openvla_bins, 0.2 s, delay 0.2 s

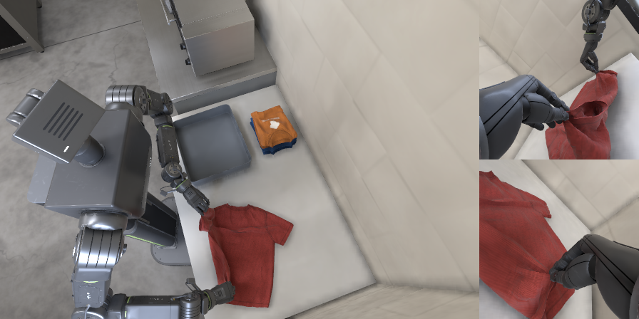R -46 490 1021, 17 35 92, 92 -39 -2, 0, tips 12 37 104, 17 42 105, 1 41 107, -10 38 103, -23 40 92. L -150 211 1070, 41 68 61, -56 -35 75, 0, tips 14 -38 105, 19 -45 106, 2 -39 106, -10 -38 102, -23 -40 91. Base. Camera 1208, -5 -40 -92

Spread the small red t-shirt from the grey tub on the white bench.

128 128 128 128 128 128 1 128 128 128 128 128 128 128 128 128 128 128 128 128 128 128 128 128 128 128 128 128 0 128 128 128 128 128 128 128 128 128 128 128 128 128 128 128 128 128 128
